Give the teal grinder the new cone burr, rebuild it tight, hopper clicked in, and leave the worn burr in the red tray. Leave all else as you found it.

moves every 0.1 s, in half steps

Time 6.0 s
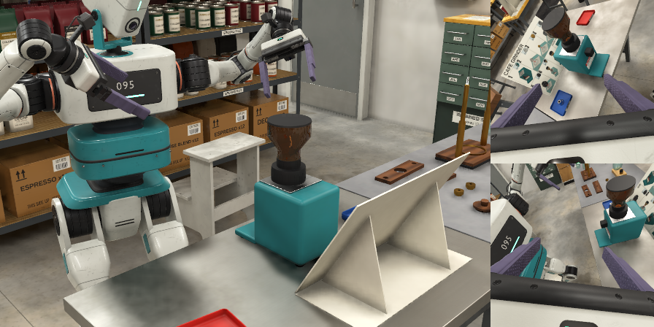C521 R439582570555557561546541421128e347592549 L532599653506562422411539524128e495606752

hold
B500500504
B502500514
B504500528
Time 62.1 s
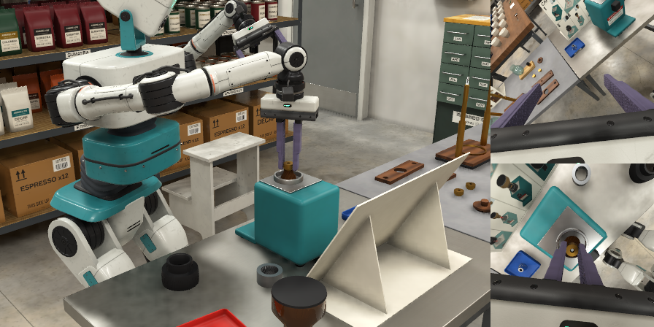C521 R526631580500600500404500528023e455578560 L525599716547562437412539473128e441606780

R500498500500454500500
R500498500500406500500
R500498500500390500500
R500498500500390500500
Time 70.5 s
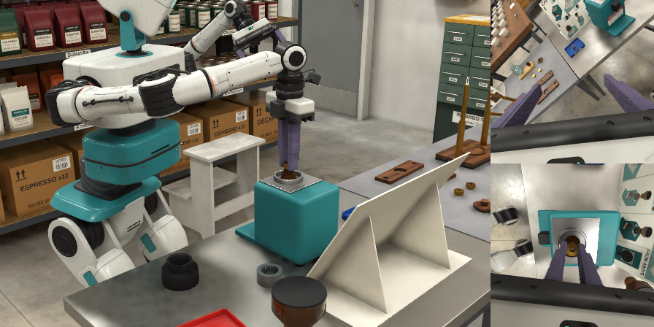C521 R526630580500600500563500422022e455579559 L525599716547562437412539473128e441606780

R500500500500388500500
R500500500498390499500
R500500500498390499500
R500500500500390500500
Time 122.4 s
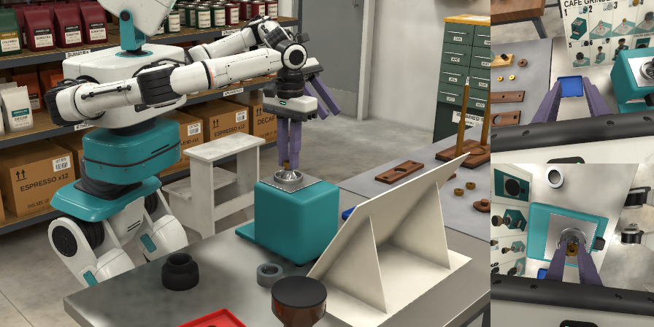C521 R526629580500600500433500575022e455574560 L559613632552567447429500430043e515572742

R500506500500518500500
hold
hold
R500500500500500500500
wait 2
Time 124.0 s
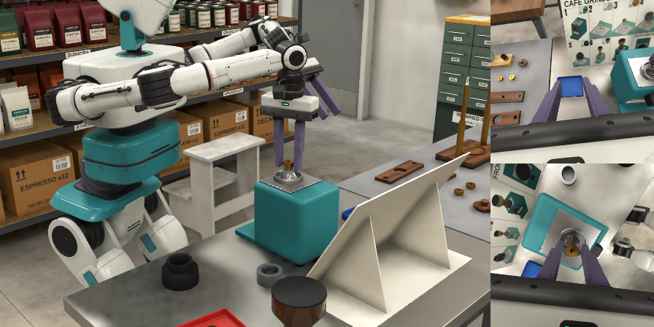C521 R526630580500600500408500540037e455575560 L559613632552567447429500430043e515572742

R500500500500390500500
R500500500500390500500
R499500502500390500500
R499500502500390500500
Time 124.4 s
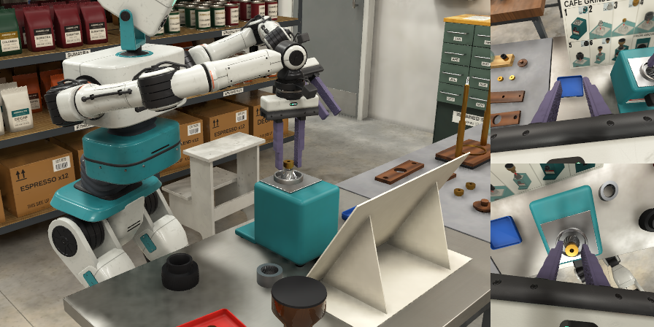C521 R526630580500600500409500459037e455576560 L559613632552567447429500430043e515572742

R500500500500390500500
R501500498500390500500
R500500500500390500500
R500500500500390500500
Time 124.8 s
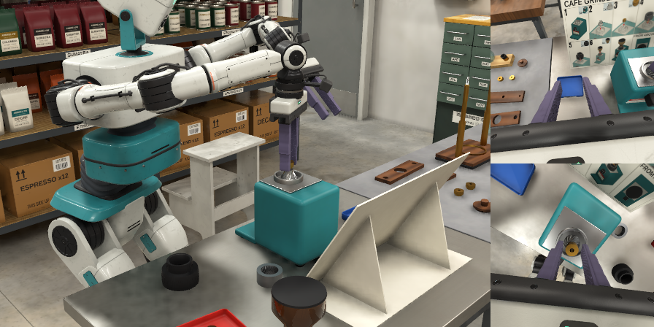C521 R526630580500600500469500405037e455577560 L559613632552567447429500430043e515572742

R500500500500392500500
R500500500500392500500
R500500500500390500500
R500500500500390500500
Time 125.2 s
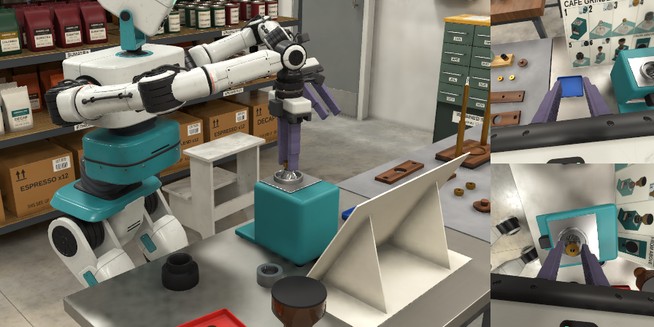C521 R526630580500600500550500413037e455578559 L559613632552567447429500430043e515572742

R500500500500390500500
R500500500500390500500
R500500500500390500500
R500500500500390500500
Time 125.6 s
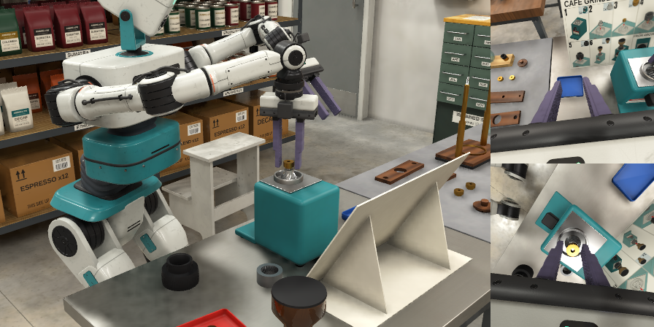C521 R526630580500600500598500479037e455578559 L559613632552567447429500430043e515572742

R500500500500390500500
R500500500499392502500
R500500500499392502500
R502500501500390500500
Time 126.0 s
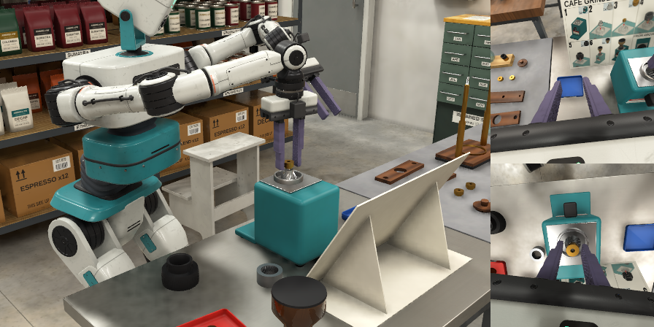C521 R526630580500600500582500557037e456579560 L559613632552567447429500430043e515572742

R500500500500390500500
R500502500500392500500
R500502500500406500500
R500500500498426499476
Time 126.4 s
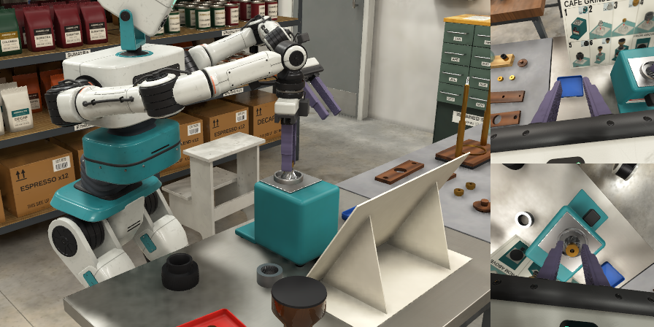C521 R526630580500600500517500599037e456580560 L559613632552567447429500430043e515572742

R500500500498456499500
R500500500500484500500
hold
hold
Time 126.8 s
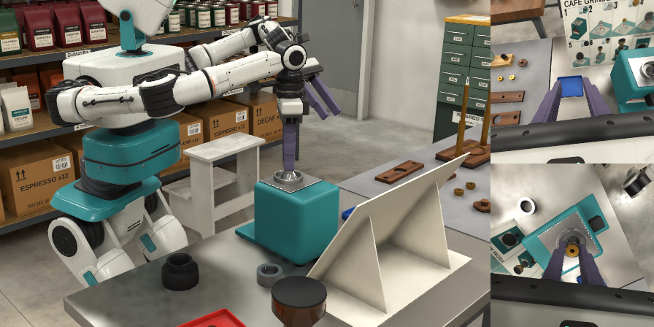C521 R526630580500600500497500600024e456580559 L559613632552567447429500430043e515572742

R500500500500500500500
hold
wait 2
R500500500500546500500
R500500500500592500500
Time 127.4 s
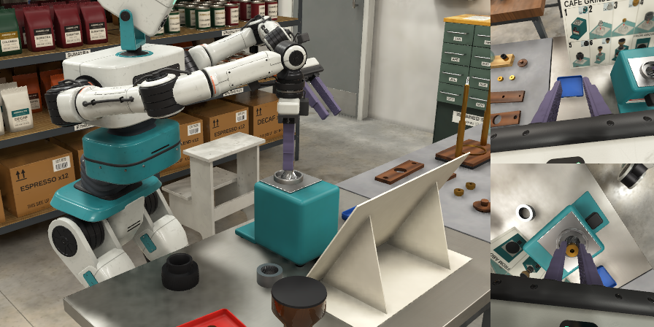C521 R526630580500600500521500598023e456580559 L559613632552567447429500430043e515572742

R500500500500608500500
R500500500500610500500
R500500500500610500500
R500500500500610500500
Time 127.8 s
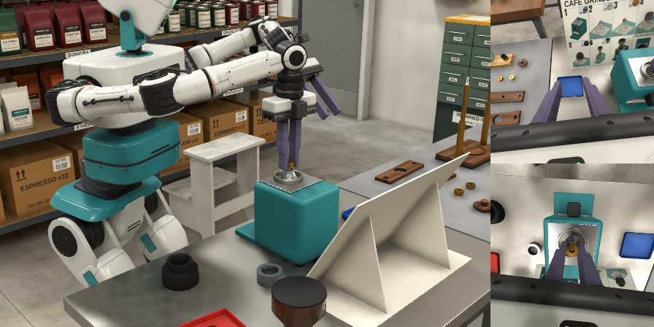C521 R526630580500600500586500551022e456579560 L559613632552567447429500430043e515572742

R500500500500610500500
R501500498500610500500
R501500498500610500500
R498500499500610500500
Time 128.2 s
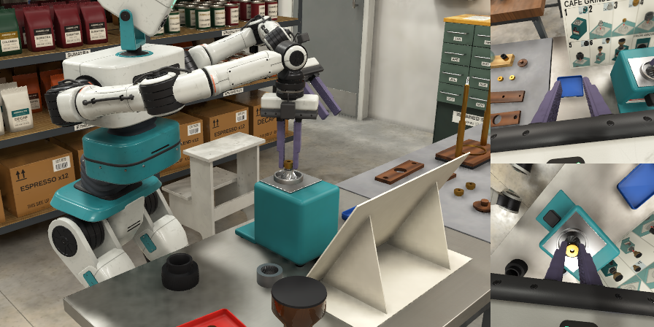C521 R526630580500600500595500470022e456579560 L559613632552567447429500430043e515572742

R498500499500610500500
R498500499500610500500
R498500499500610500500
R498500499500610500500
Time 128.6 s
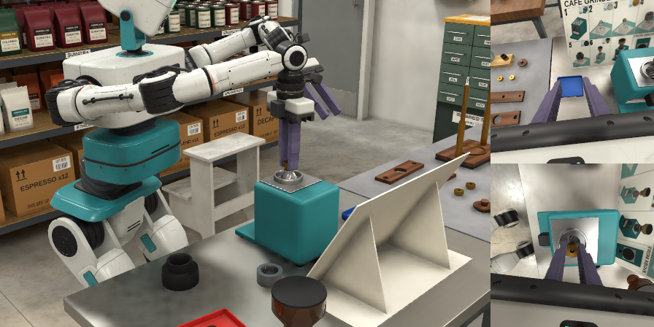C521 R526630580500600500542500409022e455578560 L559613632552567447429500430043e515572742

R498500499500610500500
R498500499500608500500
R498500499500608500500
R498500499500610500500
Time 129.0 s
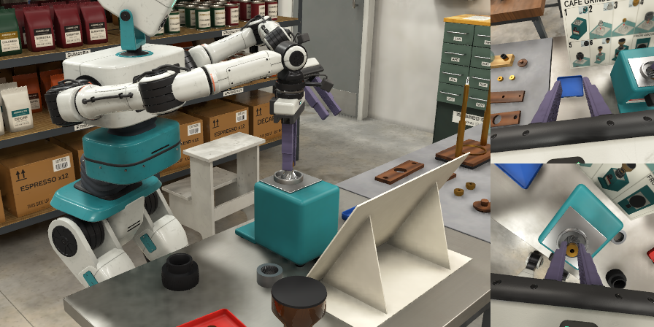C521 R526630580500600500461500408022e455578560 L559613632552567447429500430043e515572742

R497500501500610500500
R497500501500610500500
R497500501500610500500
R497500501500610500500
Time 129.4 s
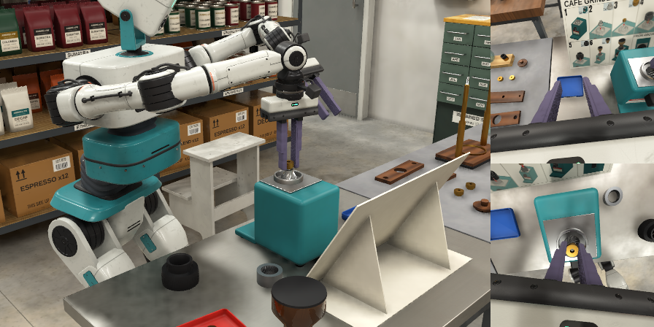C521 R526630580500600500406500467022e455577559 L559613632552567447429500430043e515572742

R497500501500610500500
R499500502500610500500
R499500502500610500500
R499500502500606500500
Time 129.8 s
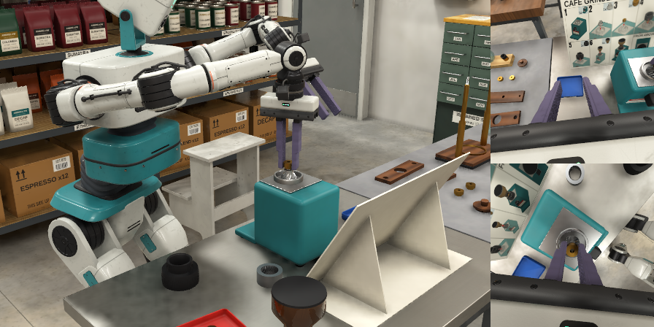C521 R526630580500600500412500548022e455576560 L559613632552567447429500430043e515572742

R499500502500588500500
R499500502500566500511e497490501
R500500500500538500500
hold
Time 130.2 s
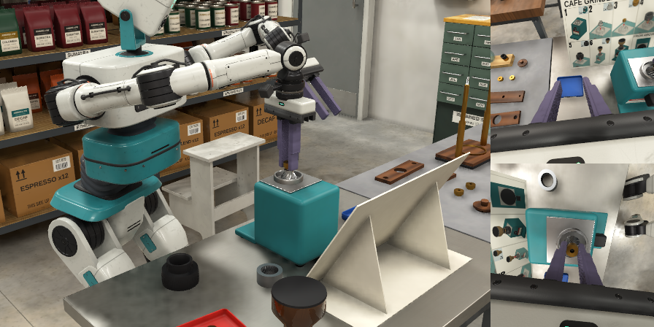C521 R526630580500600500439500579022e454574560 L559613632552567447429500430043e515572742

R500500500500502500500
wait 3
R500500500
hold
hold
R500500500500454500500
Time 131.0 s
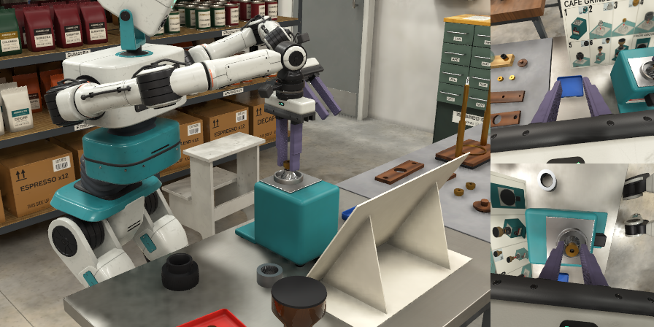C521 R526630580500600500436500577033e454574560 L559613632552567447429500430043e515572742

R500500500500408500500
R500500500500392500500
R500500500500390500500
R500500500500390500500
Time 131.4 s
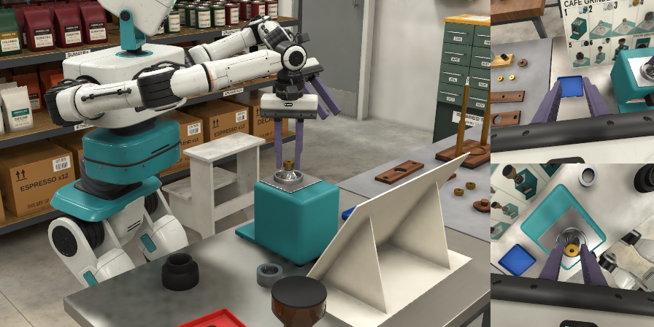C521 R526630580500600500400500505033e455576560 L559613632552567447429500430043e515572742

R500500500500390500500
R500500500500390500500
R500500500498390499500
R500500500498390499500
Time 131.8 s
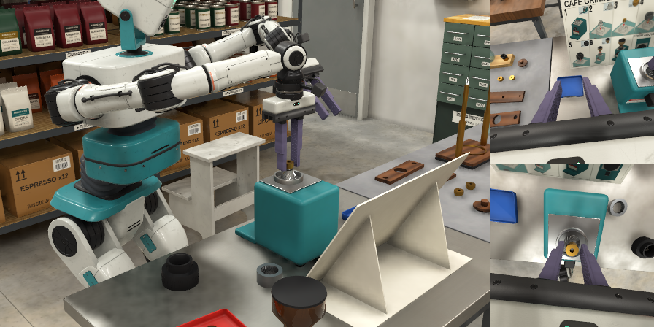C521 R526630580500600499429500430033e455577560 L559613632552567447429500430043e515572742

R500500500500390500500
R500500500502390501500
R500500500500392500500
R500500500500392500500
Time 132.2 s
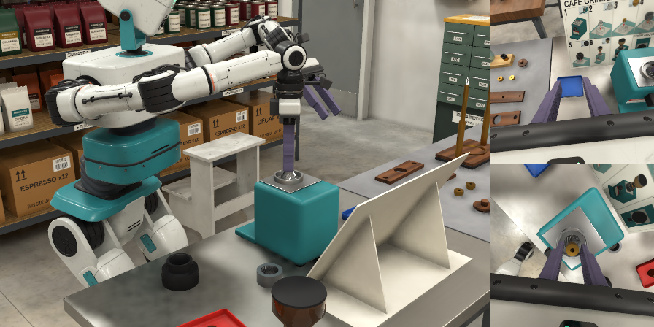C521 R526630580500600500504500400033e455577559 L559613632552567447429500430043e515572742

R500500500500390500500
R500500500500390500500
R500500500500390500500
R500500500500390500500
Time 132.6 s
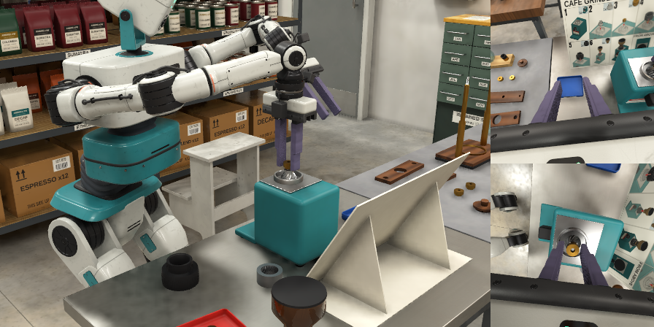C521 R526630580500600500577500436033e455578559 L559613632552567447429500430043e515572742

R500500500500390500500
R501500498500390500500
R501500498500390500500
R500500500500390500500
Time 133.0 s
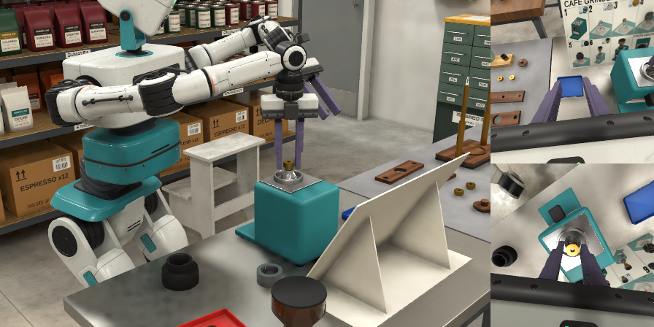C521 R526630580500600500599500514033e455579559 L559613632552567447429500430043e515572742

R499500502500392500500
R500500500500392500500
R500500500498390499500
R500500500498390499500
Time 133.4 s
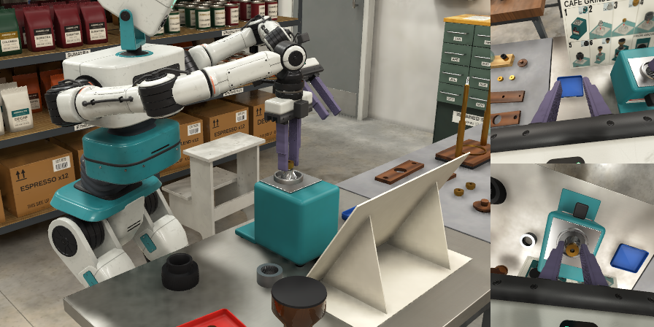C521 R526630580501600500556500583033e455579559 L559613632552567447429500430043e515572742

R500500500499394502500
R500502500499410502500
R500502500500432500480
R500500500500462500500
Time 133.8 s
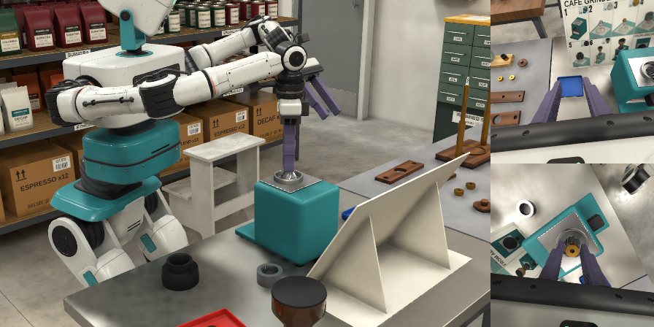C521 R526630580500600500499500600032e456580559 L559613632552567447429500430043e515572742

R500498500500486500500
hold
hold
hold
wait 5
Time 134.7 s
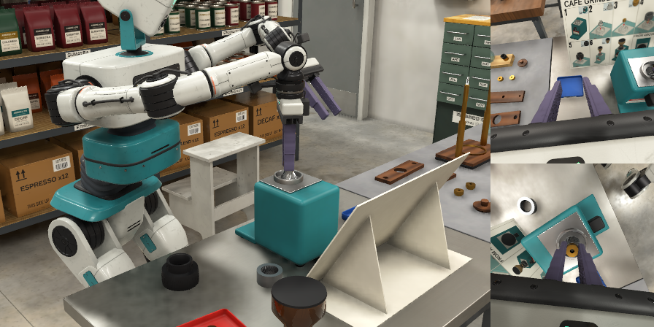C521 R526630580500600500496500600022e456580559 L559613632552567447429500430043e515572742

R500498500500546500500
R500498500500592500500
R500498500500608500500
R500498500500610500500
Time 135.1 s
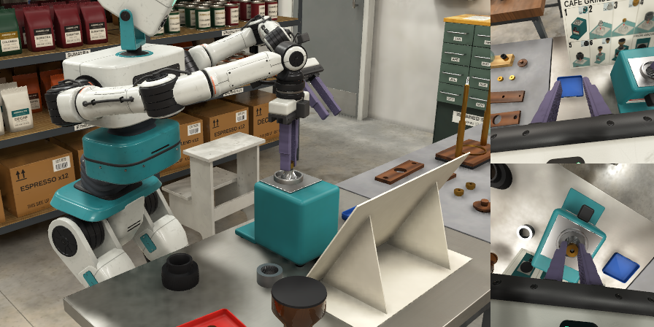C521 R526630580500600500558500582022e456580559 L559613632552567447429500430043e515572742

R501498498500610500500
R501498498500610500500
R501498498498610499500
R501498498500610500500
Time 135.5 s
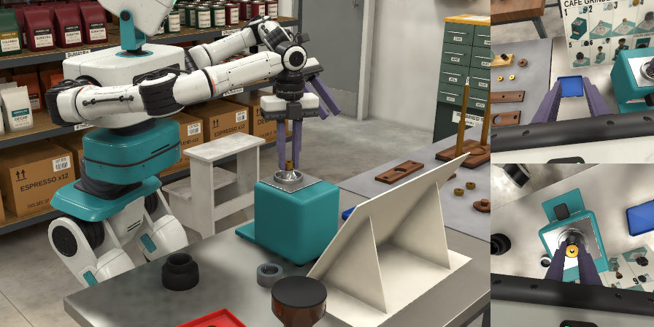C521 R526630580500600500599500512022e456579559 L559613632552567447429500430043e515572742

R499498497500610500500
R499498497500610500500
R499498497500610500500
R499498497500610500500
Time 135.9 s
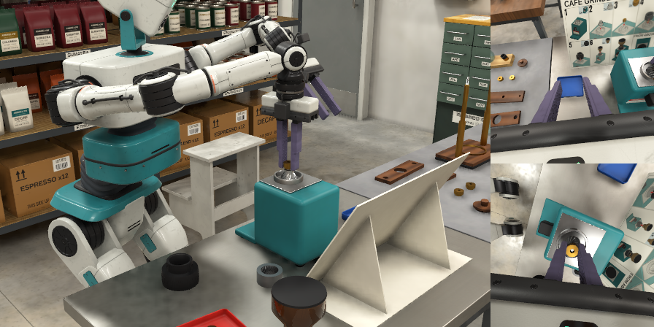C521 R526630580500600500576500435022e455579559 L559613632552567447429500430043e515572742

R498498499500610500500
R498498499500610500500
R498498499500610500500
R498498499500610500500
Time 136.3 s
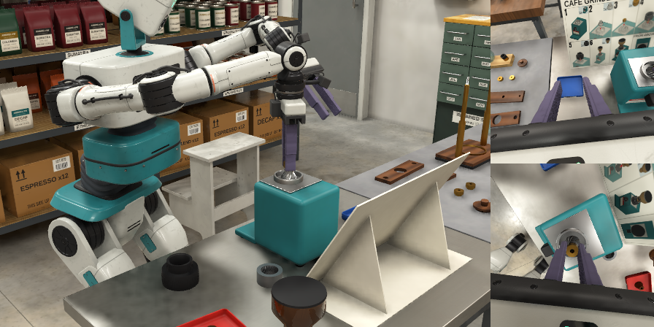C521 R526630580500600500502500400022e455578559 L559613632552567447429500430043e515572742

R498498499500610500500
R498498499500610500500
R497498501500610500500
R497498501500610500500
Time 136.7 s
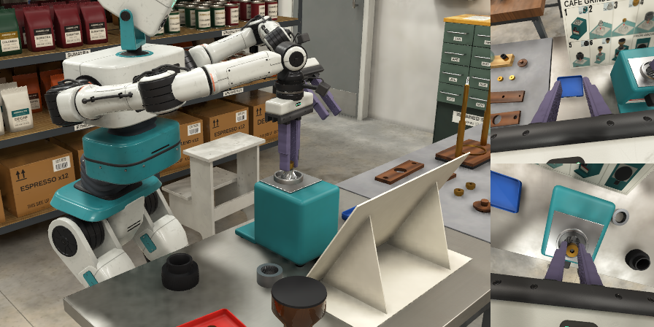C521 R526630580500600500427500431022e455577559 L559613632552567447429500430043e515572742

R497498501500610500500
R497498501500610500500
R497498501500610500500
R499498502500610500500
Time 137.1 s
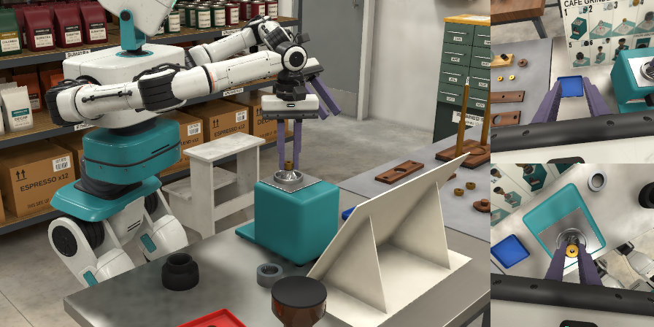C521 R526630580500600500400500508022e455577560 L559613632552567447429500430043e515572742

R499498502500608500500
R499498502500606500500
R499498502501590498500e498488499
R499498502501568498511
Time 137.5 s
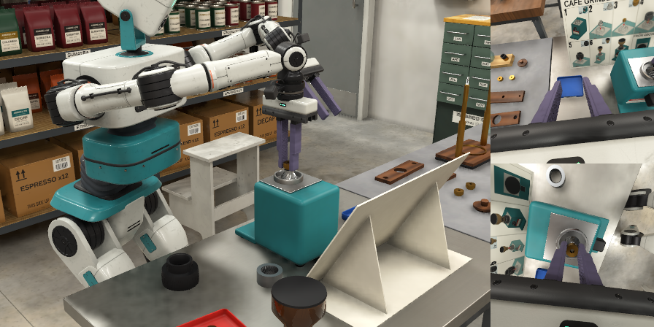C521 R526630580500600500431500572022e455575560 L559613632552567447429500430043e515572742

R500498500500540500500
hold
hold
R500500500500500500500
hold
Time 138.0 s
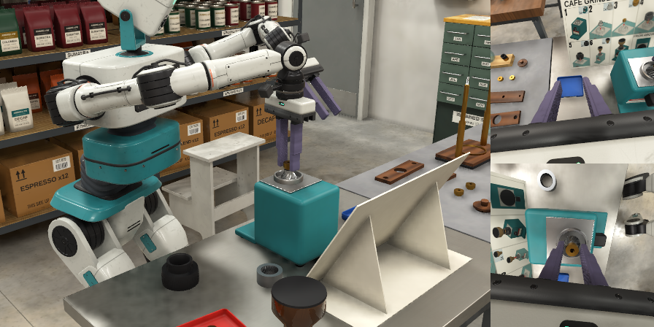C521 R526630580500600500440500580033e454575560 L559613632552567447429500430043e515572742

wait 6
R500502500
hold
hold
hold
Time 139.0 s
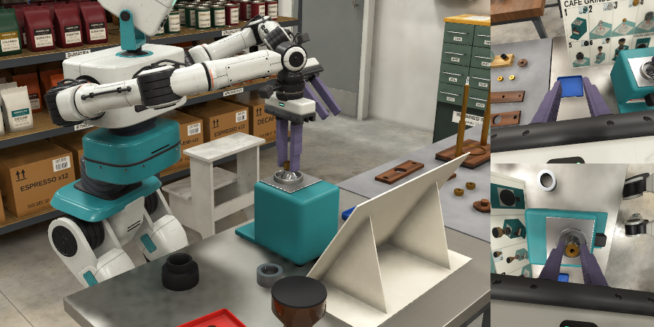C521 R526631580500600500440500580033e454575560 L559613632552567447429500430043e515572742

R500500500500454500500
R500500500500408500500
R500500500500392500500
R500500500500390500500
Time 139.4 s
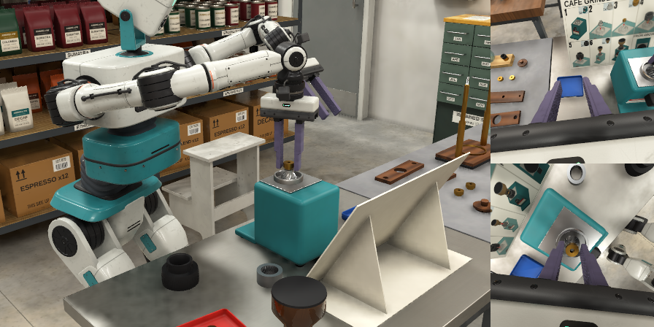C521 R526630580500600500404500527033e455576560 L559613632552567447429500430043e515572742

R500500500500390500500
R500500500500390500500
R500498500500390500500
R500498500500390500500
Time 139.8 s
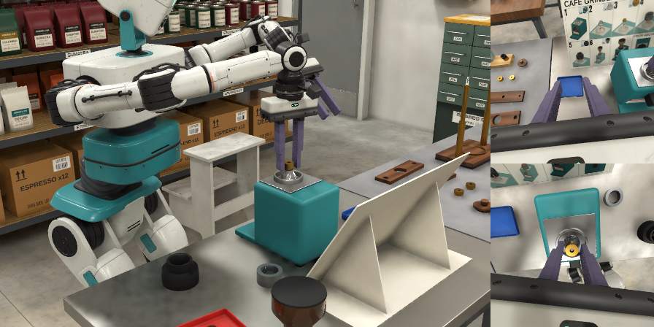C521 R526630580500600500416500446033e455577560 L559613632552567447429500430043e515572742

R500500500500390500500
R500502500500390500500
R500500500500390500500
R500500500500392500500
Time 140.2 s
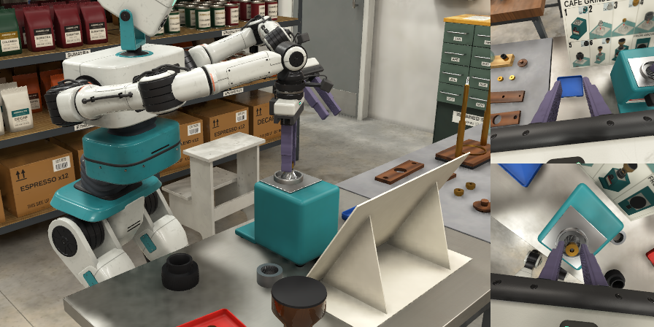C521 R526630580500600500483500401033e455577560 L559613632552567447429500430043e515572742

R500500500500392500500
R500500500500390500500
R500500500500390500500
R500500500500390500500
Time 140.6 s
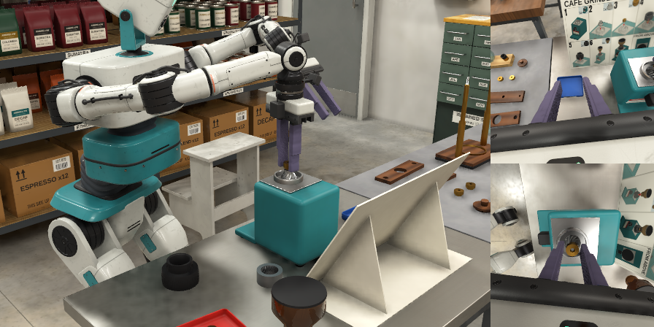C521 R526630580500600500562500421033e455578559 L559613632552567447429500430043e515572742

R500500500500390500500
R500500500500390500500
R500500500500390500500
R500500500500390500500
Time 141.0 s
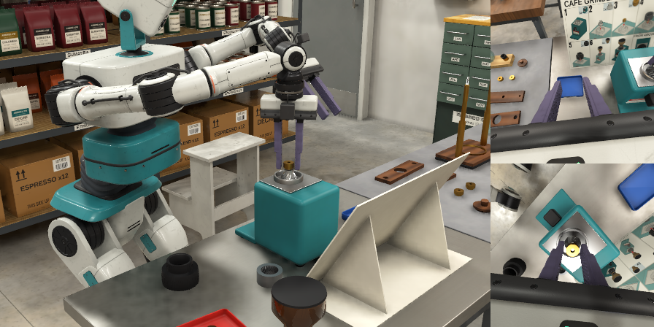C521 R526630580500600500600500493033e455579559 L559613632552567447429500430043e515572742

R500500500500392500500
R500500500500392500500
R500500500499390502500
R500500500499390502500
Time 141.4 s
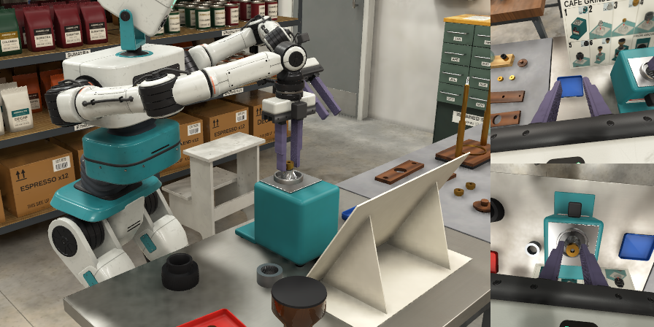C521 R526630580500600500572500569033e455579559 L559613632552567447429500430043e515572742

R500500500500390500500
R500500500500394500500
R500500500500410500500
R500500500500430500480
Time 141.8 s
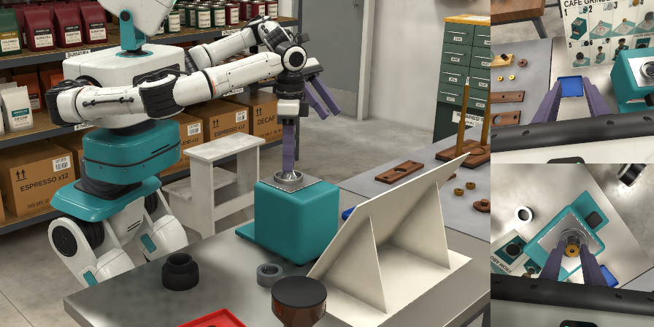C521 R526630580500600500508500600033e456580559 L559613632552567447429500430043e515572742

R500500500498460499500
R500500500498486499500
R500500500500498500500
hold
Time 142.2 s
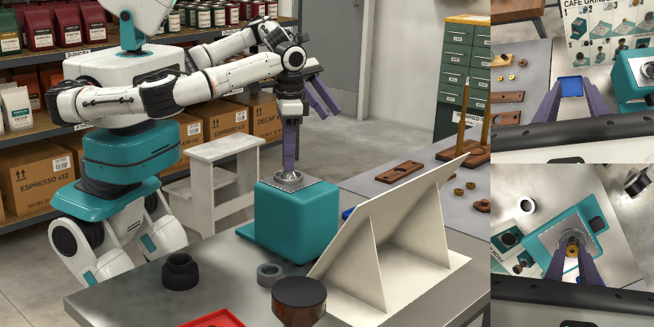C521 R526630580500600500496500600023e456580559 L559613632552567447429500430043e515572742

hold
hold
hold
R500500500500546500500
R500500500500592500500
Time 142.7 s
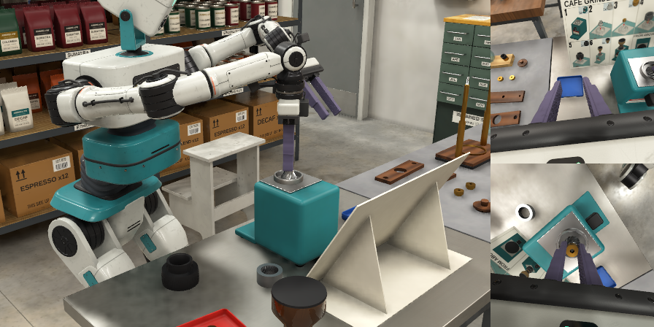C521 R526630580500600500520500598022e456580559 L559613632552567447429500430043e515572742

R500500500500608500500
R500500500500610500500
R500500500500610500500
R501500498500610500500
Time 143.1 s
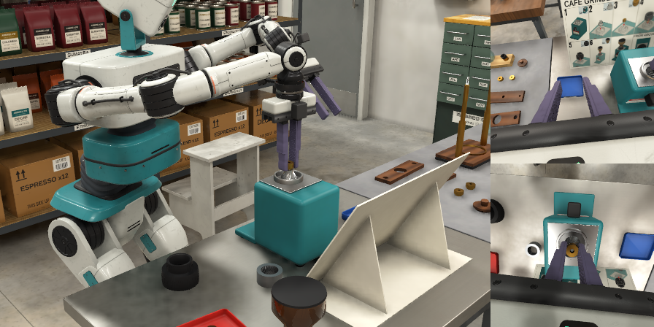C521 R526630580500600500586500551022e456580559 L559613632552567447429500430043e515572742

R501500498500610500500
R501500498500610500500
R499500497500610500500
R499500497500610500500
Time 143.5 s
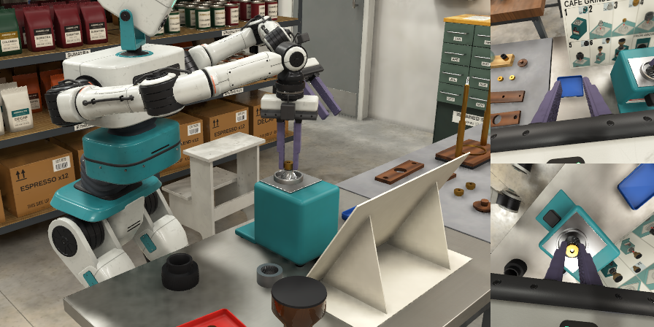C521 R526631580500600500596500471022e456579560 L559613632552567447429500430043e515572742

R498500499500610500500
R498500499500610500500
R498500499500610500500
R498500499500610500500
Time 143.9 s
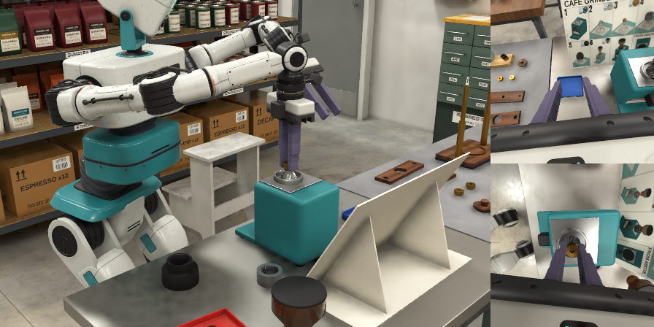C521 R526631580500600500543500409022e455579560 L559613632552567447429500430043e515572742

R498500499500610500500
R498500499500610500500
R498500499500610500500
R498500499500608500500
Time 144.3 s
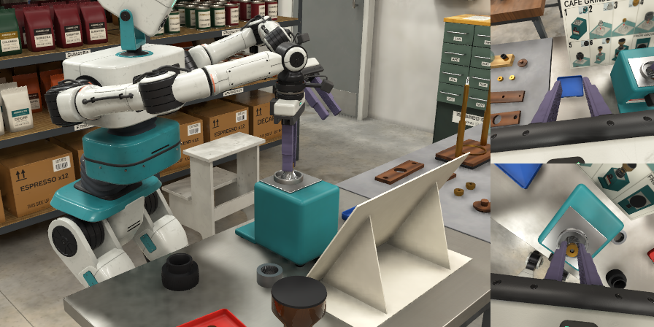C521 R526631580500600500461500408022e455578560 L559613632552567447429500430043e515572742

R497500501500608500500
R497500501500610500500
R497500501500610500500
R497500501500610500500
